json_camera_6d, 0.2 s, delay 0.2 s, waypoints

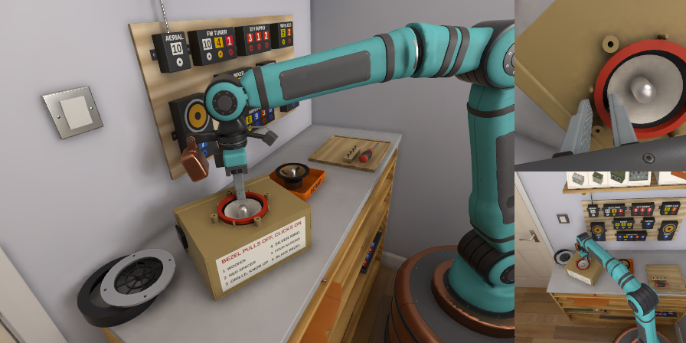R -41 48 657, 10 88 46, 12 45 -89, 21. Camera 1301, -10 -88 -46
{"arm": {"position": [-0.041, 0.048, 0.657], "rotation": [0.988, -0.144, 0.056, 0.116, 0.449, -0.886], "gripper": 0.021}}

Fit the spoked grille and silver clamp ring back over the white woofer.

{"arm": {"position": [-0.073, 0.029, 0.627], "rotation": [0.989, -0.139, 0.051, 0.109, 0.452, -0.885], "gripper": 0.034}}
